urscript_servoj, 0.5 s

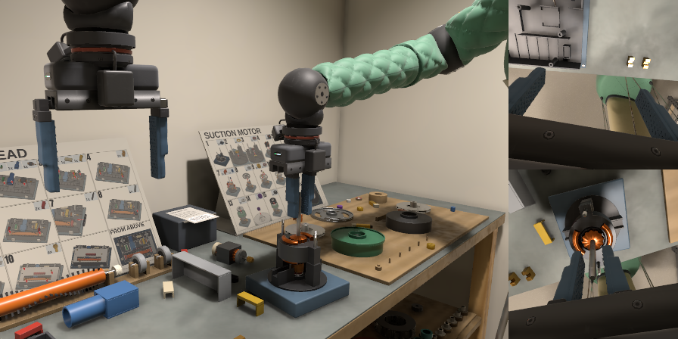R joints 70 28 -103 119 63 -80 95, 529 33 986, 0 0 -100, 1 -100 0, 23. L joints 50 85 -72 138 71 -78 55, 457 407 1106, 0 0 -100, 0 -100 0, 110. Torso joints 929. Base. Camera -29 580 1204, 77 -61 -18, -62 -79 1
servoj([1.2190, 0.4802, -1.7930, 2.0698, 1.0968, -1.3961, 1.6576]) # right
rq_move(201) # right
servoj([0.8713, 1.4892, -1.2609, 2.4162, 1.2337, -1.3573, 0.9553]) # left
rq_move(0) # left
set_torso([0.929])
set_base([0.000, 0.000, 0.0000])

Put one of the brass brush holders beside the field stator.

servoj([1.2793, 0.5173, -1.7479, 2.1306, 1.1735, -1.4395, 1.6616]) # right
servoj([0.8706, 1.4888, -1.2616, 2.4163, 1.2321, -1.3567, 0.9560]) # left
